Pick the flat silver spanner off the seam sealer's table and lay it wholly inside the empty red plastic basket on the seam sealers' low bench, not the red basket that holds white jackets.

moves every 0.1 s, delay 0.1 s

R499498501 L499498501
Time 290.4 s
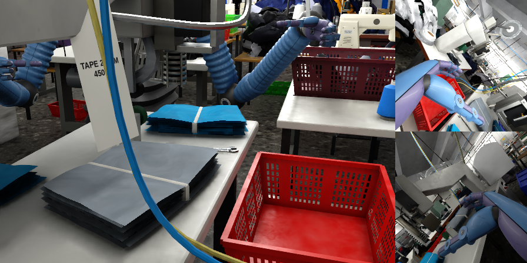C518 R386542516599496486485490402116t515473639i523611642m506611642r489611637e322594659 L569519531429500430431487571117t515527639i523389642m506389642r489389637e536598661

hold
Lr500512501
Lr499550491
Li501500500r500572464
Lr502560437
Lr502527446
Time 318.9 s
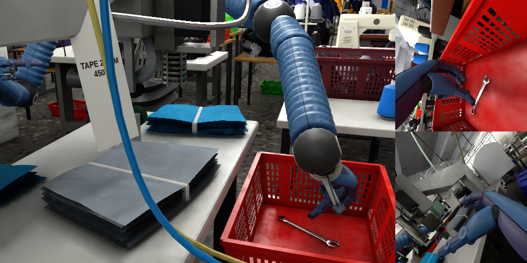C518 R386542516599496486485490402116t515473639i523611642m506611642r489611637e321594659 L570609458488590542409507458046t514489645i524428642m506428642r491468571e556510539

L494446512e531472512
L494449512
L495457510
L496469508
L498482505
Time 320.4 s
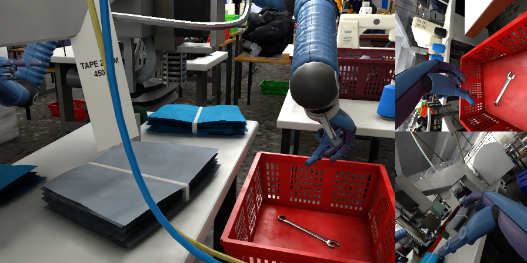C518 R386542516599496486485490402116t515473639i523611642m506611642r489611637e321594659 L568585463487590542410506458046t514489645i524428642m506428642r491468571e571497546

done
